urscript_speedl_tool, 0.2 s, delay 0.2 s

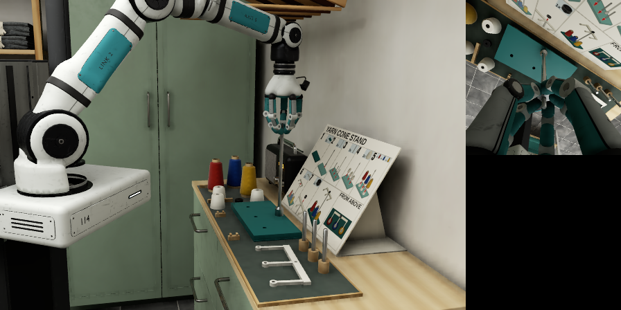R 139 184 1259, -1 100 0, -17 0 -99, 12, tips 0 -13 147, 10 -9 146, 13 7 145, -2 14 146, -13 1 146. Base. Camera 463, 0 20 98, 100 -1 0

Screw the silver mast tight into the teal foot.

speedl(in_tool([0.000, -0.003, -0.006, 0.00, 0.00, 0.00]), a=5)
rq_move(254)
set_thumb([0.000, -0.060, 0.038])
set_index([0.059, -0.062, 0.051])
set_middle([0.077, 0.031, 0.048])
set_ring([-0.009, 0.081, 0.051])
set_little([-0.082, 0.031, 0.051])
set_base([0.000, 0.000, 0.00])
